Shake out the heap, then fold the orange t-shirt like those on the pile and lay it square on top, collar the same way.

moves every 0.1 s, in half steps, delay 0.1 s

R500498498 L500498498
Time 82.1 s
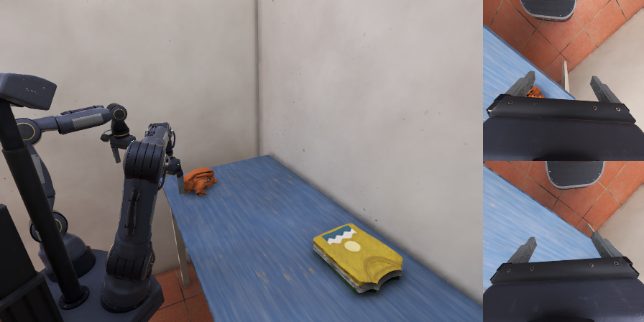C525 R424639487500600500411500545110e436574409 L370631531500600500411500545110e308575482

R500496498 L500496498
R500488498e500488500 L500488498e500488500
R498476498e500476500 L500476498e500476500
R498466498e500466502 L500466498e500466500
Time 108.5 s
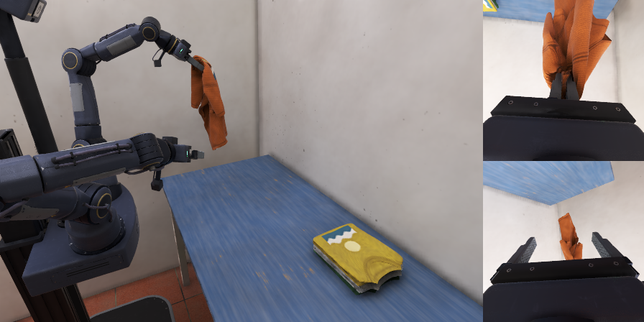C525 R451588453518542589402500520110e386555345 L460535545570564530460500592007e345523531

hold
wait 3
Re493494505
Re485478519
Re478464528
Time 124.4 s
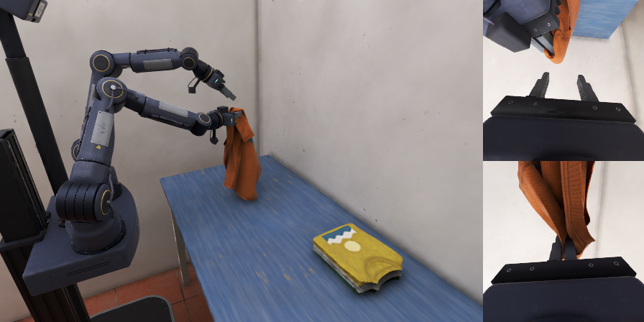C525 R495582547562505578422500562004e393544473 L487565549565571528460500592055e371526528

L476468492
L463454494
L453450497500502500500
L445454499500506502500
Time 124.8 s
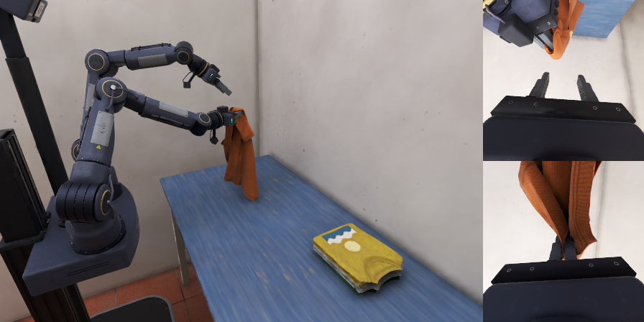C525 R495582547562505578422500562004e393544473 L480557549565571528461500592055e364524529

L444468503501510504500
R500498498 L441478511499516504500
L438484518497522507500
L433488527497524509500
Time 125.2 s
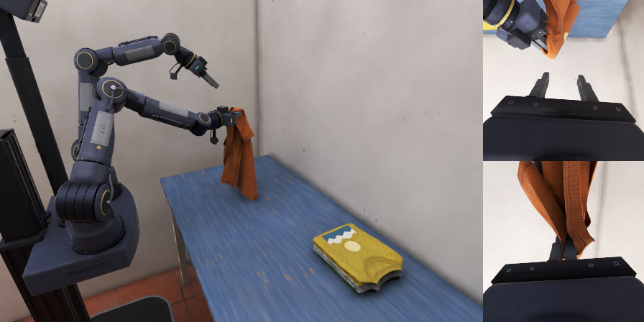C525 R495582547562505578422500562004e394544473 L468552551565573520471500596055e353524532

L432490531497522509500
L444494529499518506500
L459498523499512504500
L478498512500506502500
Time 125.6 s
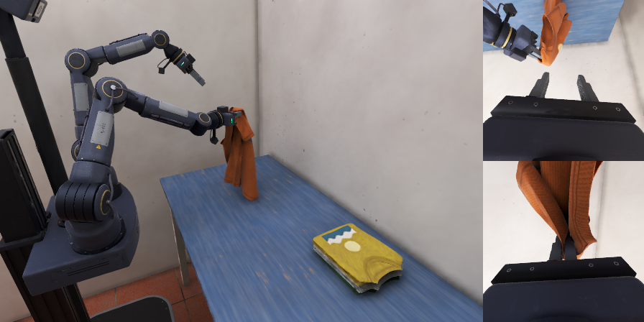C525 R495582547562505578422500562004e394544473 L456551558564576510485500599055e345524534

hold
L499498496500500500500
hold
hold
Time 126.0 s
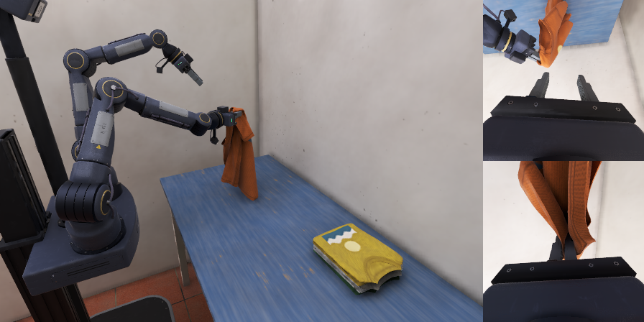C525 R495582547562505578422500562004e394544473 L455551559564577509486500599055e344524534

hold
hold
hold
hold
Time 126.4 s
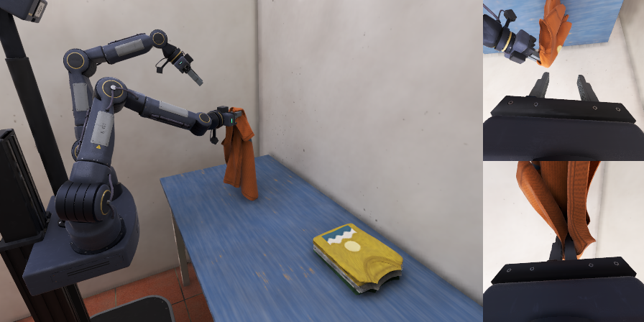C525 R495582547562505578422500562004e394544473 L455551559564577509485500599055e344524534

hold
hold
hold
hold
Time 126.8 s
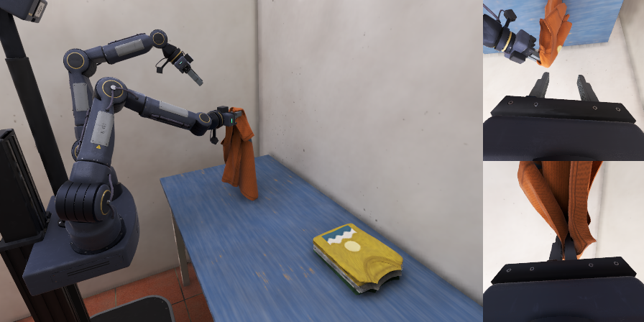C525 R495582547562505578422500562004e394544473 L455551559564577509485500599055e344524534

hold
hold
hold
hold
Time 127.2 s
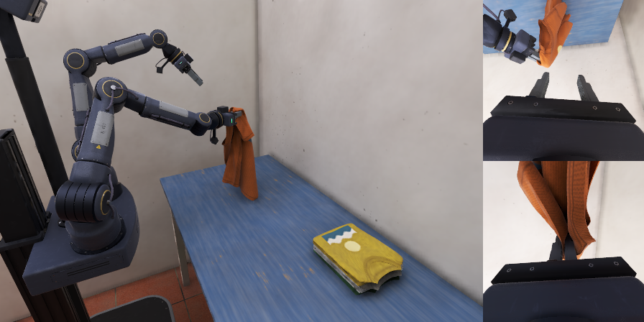C525 R495582547562505578422500562004e394544473 L455551559564577509485500599055e344524534

hold
hold
hold
R499496494500500498500 L497500496
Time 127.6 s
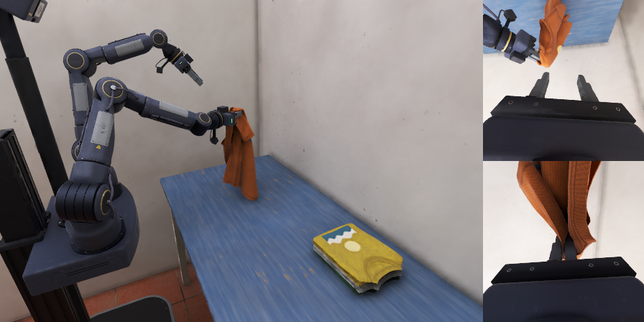C525 R495582547562505578422500562004e394544473 L455551559564577509485500599055e344524534

R498490488494498499500 L490504500500504498500
R497482478488494498500 L479512505501508494500
R495472466479488495500 L467520511500512490500
R493468459473484496500 L460528515500516488500
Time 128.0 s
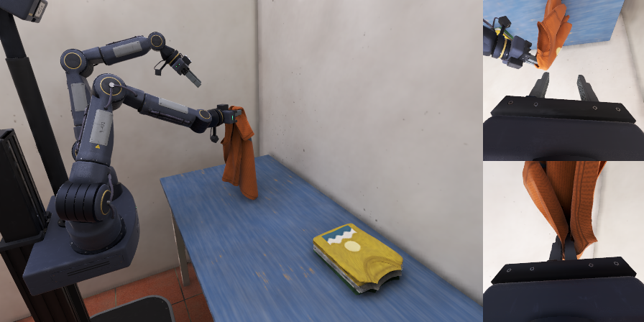C525 R494579543559512580419507558004e395539467 L452554560567574506491500600055e339524534

R493464457471482497500 L458532515500518486500
R493464457471482495500 L459532513500518486500
R492464461471482495500 L463530510500518488500
R492464463471482495500 L465532508500518488500
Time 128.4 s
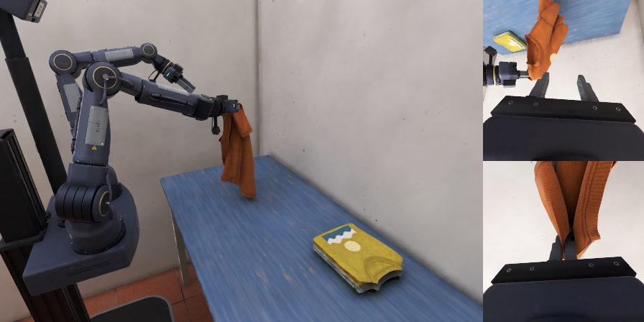C525 R493572535549527583413521544004e401528449 L443561564574567496504501600055e329525532

R490464465468482493500 L468532505500518486500
R489470469468484493500 L472530502500518486500
R488468474468486493500 L477532498498518486500
R487470480468488493500 L482530491498516486500
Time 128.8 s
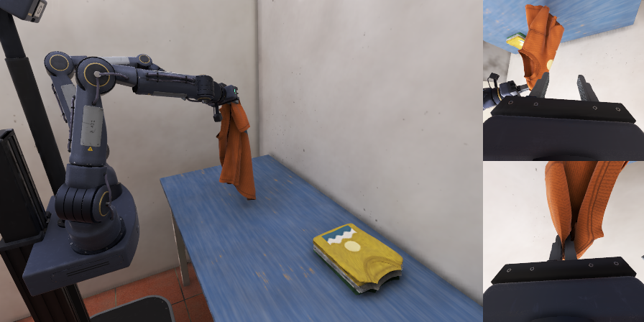C525 R491564528540545579410535526004e399526445 L437569565580557484519501598055e326526531

R489470482468492491500 L484532488498514486500
R489468482468498487500 L486532488498512488500
R487468482467500485500 L486534488496510488500
R489466482467500485500 L486534488496510488500
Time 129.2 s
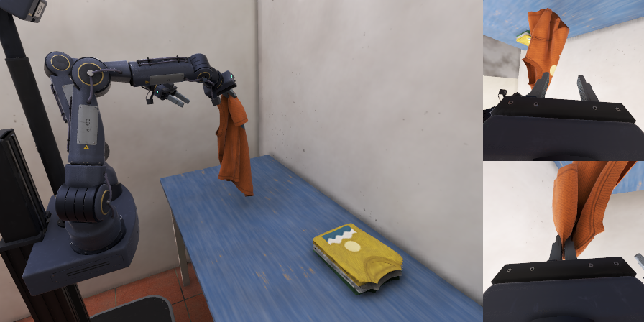C525 R488557525543560567413548513004e394528449 L434576563584549476527501596055e325526531

R491468481470500487500 L488532488496510486500
R491468483470500487500 L490532487496510486500
R489468483467500485500 L490532487496510486500
R489468483467500485500 L490532487496510488500
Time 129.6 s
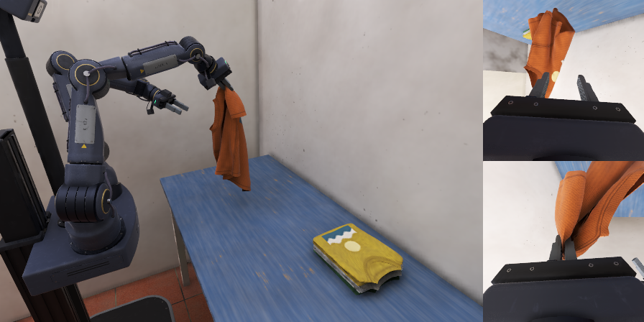C525 R487551522549568554418557502004e391530454 L432583561586541469534501594055e330525532

R489468483470500487500e498518529 L492532485496510488500
R491466483470500487500 L494532485496512486500
R492468485470500487500 L496532486496510486500
R492470485470500487500 L498532486496510488500
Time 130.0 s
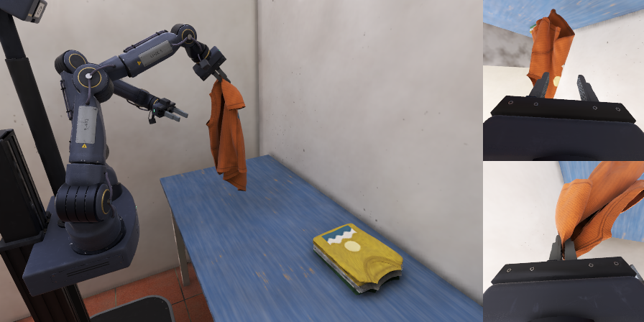C525 R485544519556574537424564488004e391533459 L431590559587531461541501591055e339525534

R494474487476500488500 L498526488496508490500
R494482491483500493500 L499518492497506492500
R495490493491500495500 L499508492
hold
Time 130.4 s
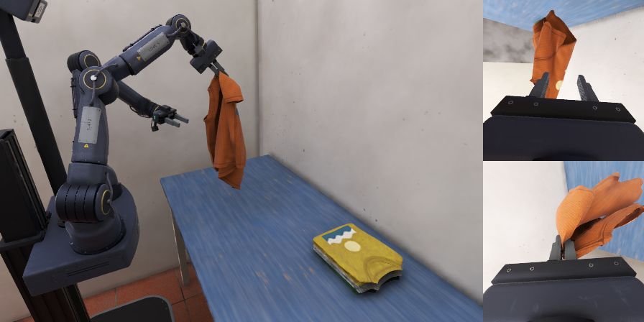C525 R484541518561574527428566479004e393535462 L431595557586526456545501589055e347525537

hold
R499496496500500500500
hold
hold
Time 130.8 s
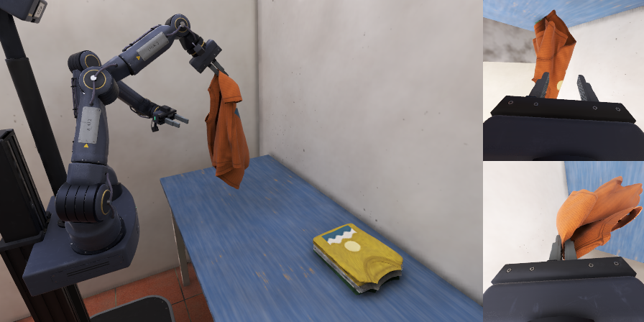C525 R484540518561574527428567479004e393535462 L431594557586526456545501589055e347525537

hold
hold
hold
hold
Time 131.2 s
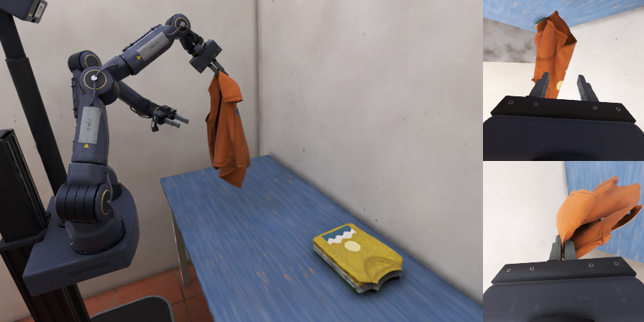C525 R484541518561574527428567479004e393535462 L431594557586526456545501589055e347525537

hold
hold
hold
hold
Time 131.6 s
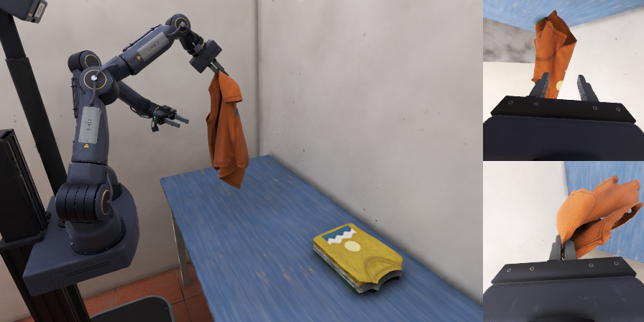C525 R484541518561574527428567479004e393535462 L431594557586526456545501589055e347525537

hold
hold
hold
hold
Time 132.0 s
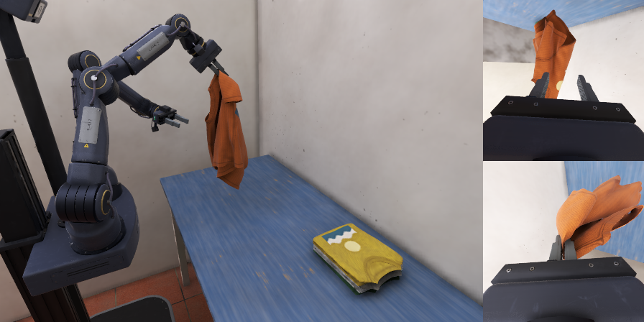C525 R484541518561574527428567479004e393535462 L431594557586526456545501589055e347525537

hold
hold
hold
hold
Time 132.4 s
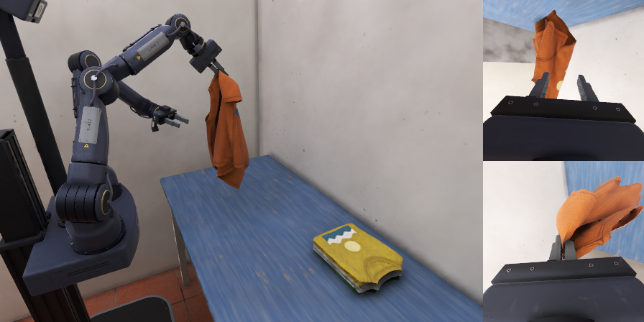C525 R484541518561574527428567479004e393535462 L431594557586526456545501589055e347525537

hold
hold
hold
hold
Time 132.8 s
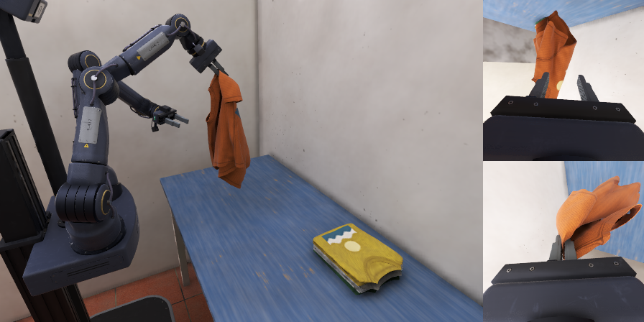C525 R484541518561574527428567479004e393535462 L431594557586526456545501589055e347525537

hold
hold
hold
hold
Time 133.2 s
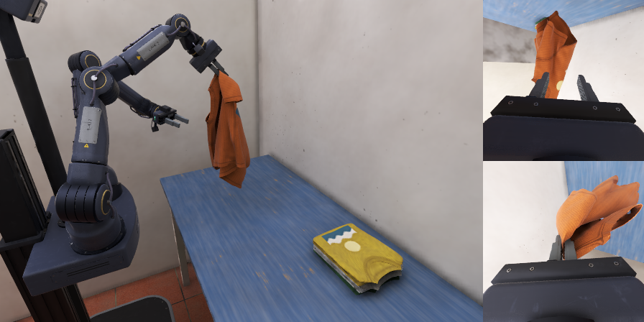C525 R484541518561574527428567479004e393535462 L431594557586526456545501589055e347525537

hold
hold
hold
hold
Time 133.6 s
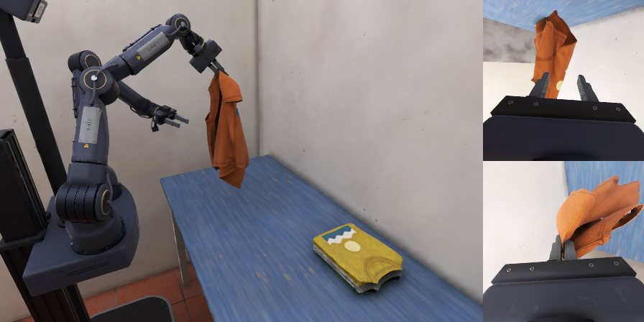C525 R484541518561574527428567479004e393535462 L431594557586526456545501589055e347525537

hold
hold
hold
hold
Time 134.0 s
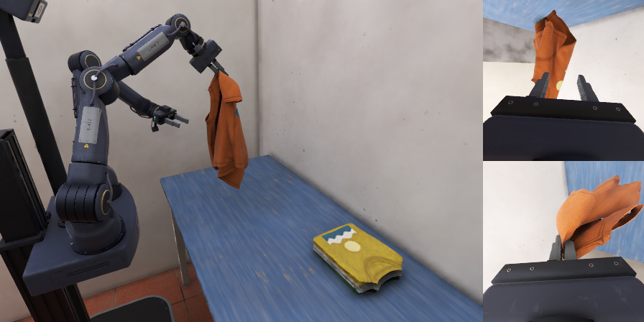C525 R484541518561574527428567479004e393535462 L431594557586526456545501589055e347525537

hold
hold
hold
hold
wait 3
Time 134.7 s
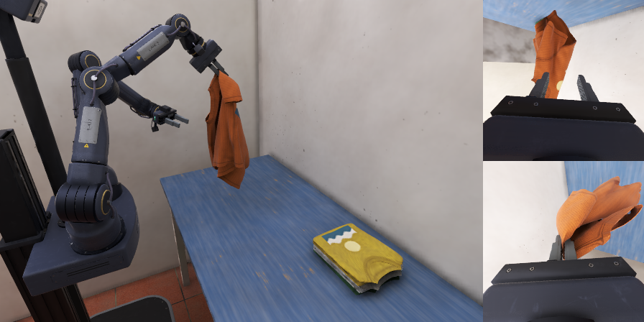C525 R484541518561574527428567479004e393535462 L431594557586526456545501589055e347525537

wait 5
L501498496
R504502497502504502500 L506500489502496502500
R508504499504510501500 L515502479502494502500
R512506498507516503500 L525504468501490504500
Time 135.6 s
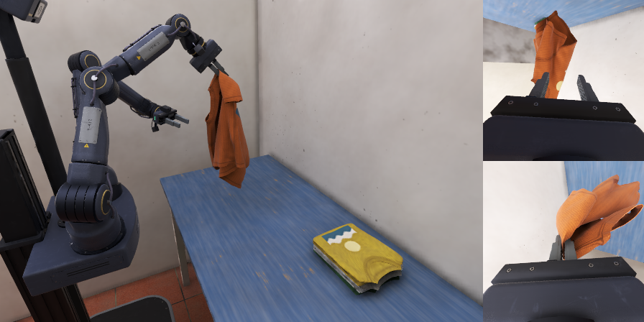C525 R485541518561575526427566481004e394536463 L432595556587527458543500590055e345525536

R516508499509520505500 L532506460501486506500
R518510499511522506500 L535506456503484508500
R518510499511522504500 L535506456503484508500
R518510499509522505500 L535506456503484508500
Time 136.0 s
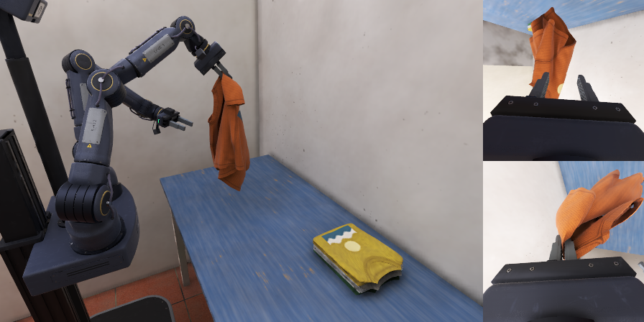C525 R489543519562575522423564496004e398538465 L440596548589531467534501594055e340525534

R518510499509522505500 L535506456501484508500
R520512499511524506500 L535506456501484508500
R518510499511524506500 L535506456503486506500
R518510499509522505500 L535506456503486506500
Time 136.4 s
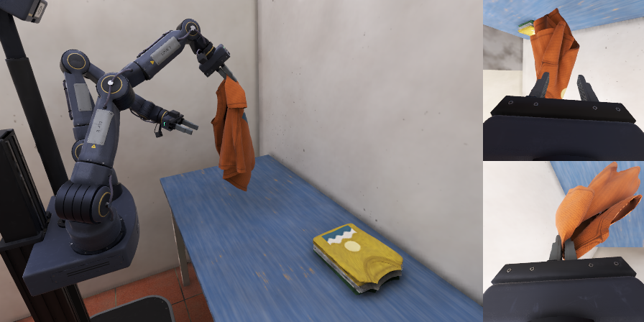C525 R493546519562577516422561515004e405542468 L448598539591536478523501597055e340525533

R516510499509522505500 L534506458503484508500
R516510499511522504500 L534506456503484508500
R516510499511520504500 L532506456501486506500
R514508500509516505500 L527506463501488506500e535492478
